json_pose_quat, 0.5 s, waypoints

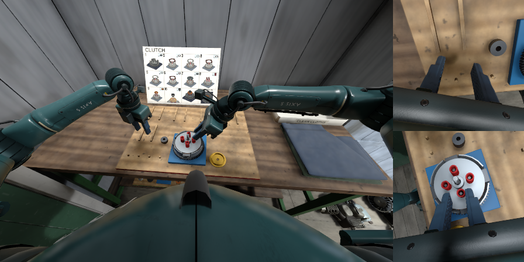R 419 -2 127, 10 54 -84, 98 -17 0, 22. L 468 221 96, 0 -1 -100, -41 -91 1, 42. Base. Head 0 49. Camera 107 0 496, 66 0 -75, 0 -100 0
{"right": {"position": [0.419, -0.002, 0.127], "rotation": [0.183, -0.735, -0.616, -0.219], "gripper": 0.022}, "left": {"position": [0.468, 0.221, 0.096], "rotation": [0.004, 0.978, -0.210, 0.003], "gripper": 0.042}, "base": [0.000, 0.000, 0.000], "head": [-0.002, 0.851]}

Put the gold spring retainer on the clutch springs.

{"right": {"position": [0.388, -0.060, 0.092], "rotation": [0.114, -0.884, -0.369, -0.265]}, "left": {"position": [0.468, 0.220, 0.096]}, "head": [0.000, 0.851]}
